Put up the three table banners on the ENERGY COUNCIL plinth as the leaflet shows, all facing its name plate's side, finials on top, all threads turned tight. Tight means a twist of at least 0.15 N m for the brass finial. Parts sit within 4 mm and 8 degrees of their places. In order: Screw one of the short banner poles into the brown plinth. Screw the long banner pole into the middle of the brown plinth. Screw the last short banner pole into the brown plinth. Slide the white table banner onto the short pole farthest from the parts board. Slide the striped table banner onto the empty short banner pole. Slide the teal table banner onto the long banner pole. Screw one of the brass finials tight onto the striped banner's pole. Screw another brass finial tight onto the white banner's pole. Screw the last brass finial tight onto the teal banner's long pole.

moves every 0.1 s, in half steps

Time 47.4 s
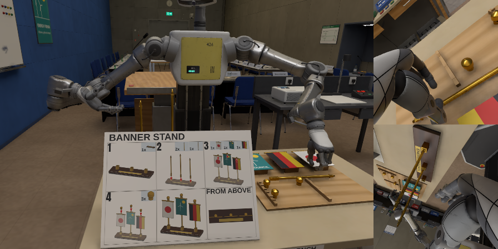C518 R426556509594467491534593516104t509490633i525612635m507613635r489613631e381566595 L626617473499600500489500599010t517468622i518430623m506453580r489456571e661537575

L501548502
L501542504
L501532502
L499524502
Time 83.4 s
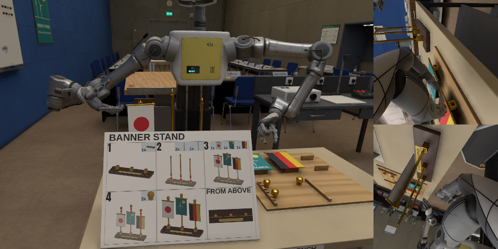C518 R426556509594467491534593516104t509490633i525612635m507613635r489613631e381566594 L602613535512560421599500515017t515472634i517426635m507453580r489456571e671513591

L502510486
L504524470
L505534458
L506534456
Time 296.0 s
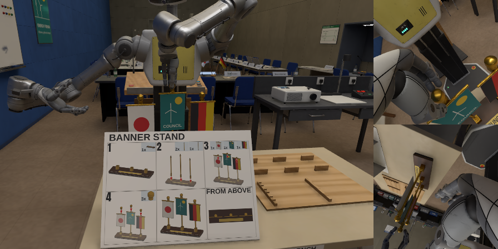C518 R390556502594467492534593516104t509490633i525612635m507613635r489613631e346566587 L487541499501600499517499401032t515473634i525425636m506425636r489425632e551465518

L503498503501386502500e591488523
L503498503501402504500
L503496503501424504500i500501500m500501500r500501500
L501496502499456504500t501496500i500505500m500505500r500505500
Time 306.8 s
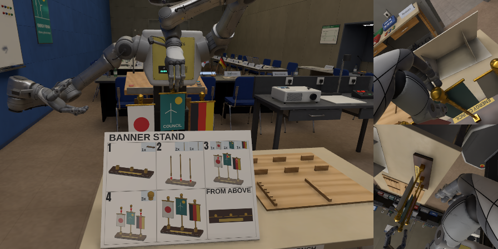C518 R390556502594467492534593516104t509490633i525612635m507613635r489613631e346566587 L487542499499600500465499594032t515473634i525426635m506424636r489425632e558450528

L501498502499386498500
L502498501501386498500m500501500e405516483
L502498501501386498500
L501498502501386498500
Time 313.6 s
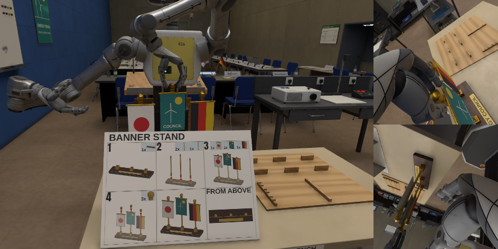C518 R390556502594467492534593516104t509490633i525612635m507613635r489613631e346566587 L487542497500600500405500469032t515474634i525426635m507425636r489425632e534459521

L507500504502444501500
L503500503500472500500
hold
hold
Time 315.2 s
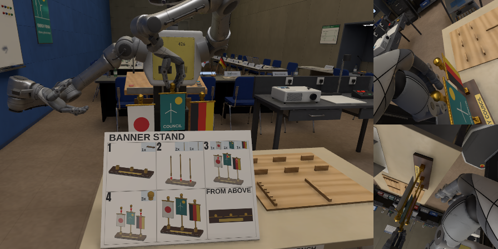C518 R390556502594467492534593516104t509490633i525612635m507613635r489613631e346566587 L488541497500600500410500456021t515470634i525433635m507431635r489438632e535462520

L502498499500504500500i500504500r500506500
L502498501500504500500i500504500r500506499
L502500501500504500500i500504500
L502500501498506499500i500504500
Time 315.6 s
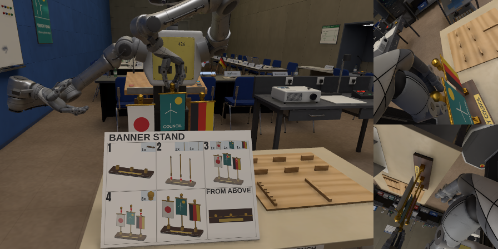C518 R390556502594467492534593516104t509490633i525612635m507613635r489613631e346566587 L488542496500600500409500459019t515470634i525438635m507431635r489445631e535462520

L502498499i500504500
L502498501500502500500i500504500
Li500505500
Lt500498500i500502500r500496500
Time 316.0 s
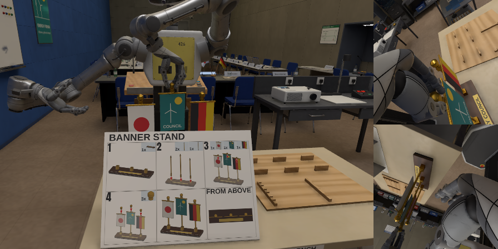C518 R390556502594467492534593516104t509490633i525612635m507613635r489613631e346566587 L488542496500600500408500461016t515470634i525443635m507431635r489445631e534462520

Lt501485497i498506498m500505499r500497500
Lt500498500i500501500m500501500r500500501
Lt500498500i500501500m500502500r500501500
Lt501487496i499506497m499506497
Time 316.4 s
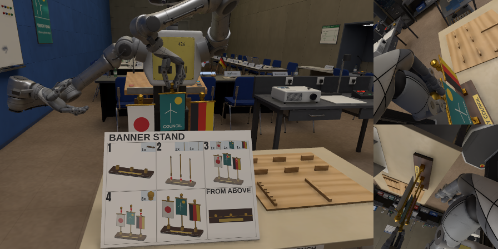C518 R390556502594467492534593516104t509490633i525612635m507613635r489613631e346566587 L488542496500600500408500461012t516466634i525445635m507431636r489443631e534462520

L501498502t502474491i497513494m499509496r500499500
Lt502475491r499500500
Lt501479492i499506498m500512496r500503499
Lt501480492i498507497m500513495r500504499
Lt501480492i498508496m500514495
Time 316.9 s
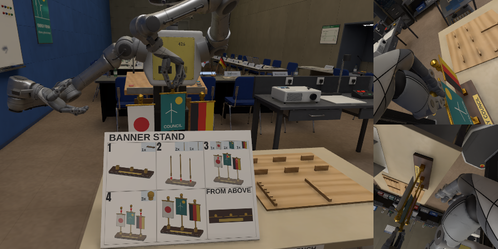C518 R390556502594467492534593516104t509490633i525612635m507613635r489613631e346566587 L488542496500600500408500461004t517461633i523451633m506430636r488443631e534462520

L501496502499508502500t501479492r500504499
L498498501499524502500t501479492i499509496m500514495
L495498503500544500500t501478492
L493498504498562499500t501478492i497507497m500514495
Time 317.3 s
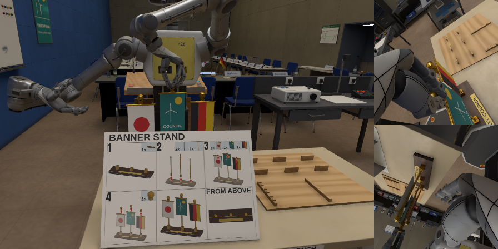C518 R390556502594467492534593516104t509490633i525612635m507613635r489613631e346566587 L487542496500600501403500477003t517461633i526454632m506431636r488444631e534460521

L493498504498574499500t501476490m500515494e496470515
L494498507500580500500t501474489i495509496m499517494
L496496507500582500500t501471487i496514493m499518493r501501500
L496496507499582502500t501470486i496515492m499519492
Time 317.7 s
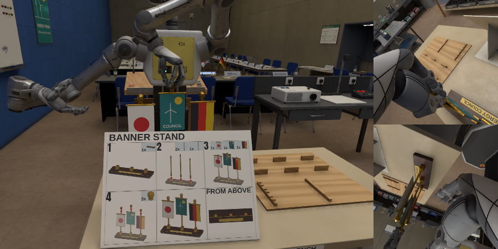C518 R390556502594467492534593516104t509490633i525612635m507613635r489613631e346566587 L485542496500600500405500532002t517459633i525452634m506430636r488446631e535454524

L495498509499582502500t501471486
L497498512499582502500t501471486
L497496512499574502500t501471486i496516491e542482513
L499496510500560500500t500472487m499521491
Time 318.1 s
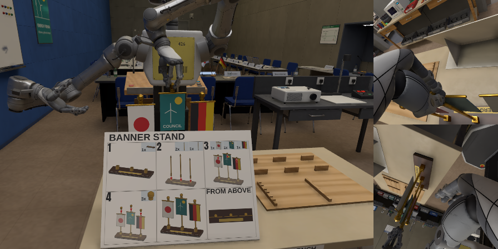C518 R390556502594467492534593516104t509490633i525612635m507613635r489613631e346566587 L484542497500600500433500574002t517458632i523450634m506430636r488448630e543450526

L500496508498540499500t500473487
L501496504499520502500t499474487i495517491m500522490
Lt499475488i495517491
Lt499475488
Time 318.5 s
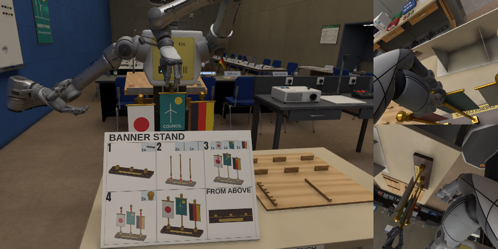C518 R390556502594467492534593516104t509490633i525612635m507613635r489613631e346566587 L484542498500600500453500588001t518456632i524449634m506429637r488449630e547449527

Lt498475488
Lt498475488
Lt498475488
L503494505t498475488r501496501
Lt497476488
Lt497476488m499523489
Lt497476488
Lt497476489
L501494504500504500500t496476489
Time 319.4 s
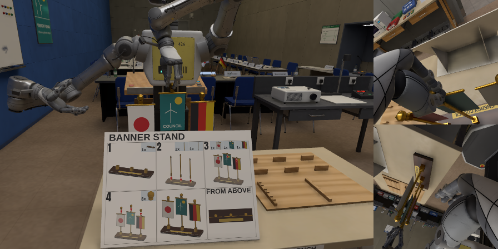C518 R390556502594467492534593516104t509490633i525612635m507613635r489613631e346566587 L484542498500600500452500588001t518456632i524449634m506429636r488449630e547449527

L501494504500518500500t496476489
L498494506500534500500t496476489
L500494508500556500500t495477489m500524489
L501494511500574500500t495477489
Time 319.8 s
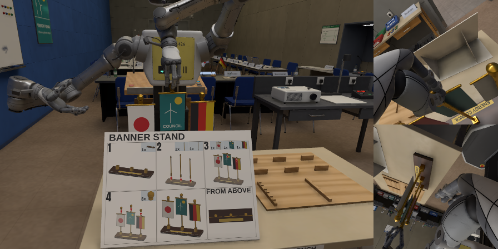C518 R390556502594467492534593516104t509490633i525612635m507613635r489613631e346566587 L483542499500600500480500598001t518456632i524449635m505429637r488450629e553449528

L503494513499584502500t503471485i495519490m501518493r501497502
L505494514501584502500t503471485r500495503e588518513
L503494511502570501500t503472485m501519493e574518512
L502494507500552500500t503474486i494521490r500494503
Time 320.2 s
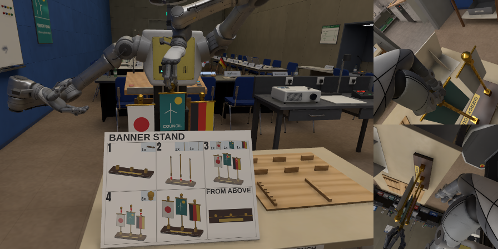C518 R390556502594467492534593516104t509490633i525612635m507613635r489613631e346566587 L484542501500600500532500595000t518452631i526447635m506427637r489455628e569452530

L503494505500530500500t503474486
Lt503474486i493522489
Lt503474486m500521492r500492504
Lt503474486r500492504
L501494504500502500500t503473486r500493504
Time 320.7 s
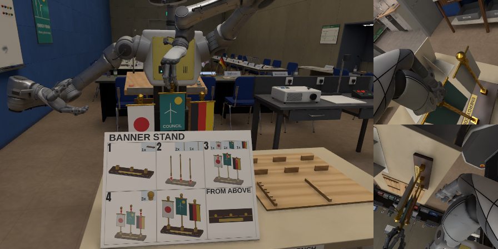C518 R390556502594467492534593516104t509490633i525612635m507613635r489613631e346566587 L484542501500600500540500592000t518452631i526447635m507428637r489456627e573454531

L502494507500510500500t503473486
L504494509500522500500t503473486
L506496510500534500500t503473485m499521492
L508496508500546500500t503473485
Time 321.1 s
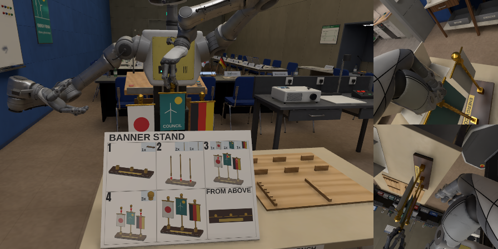C518 R390556502594467492534593516104t509490633i525612635m507613635r489613631e346566587 L484542501500600499552501585000t519451631i526447636m507429637r489458627e578456531

L509494506502544501500t503474485
L507494506502534501500t503474485
L505494505500520500500t503474486i492523488
Lt503474486
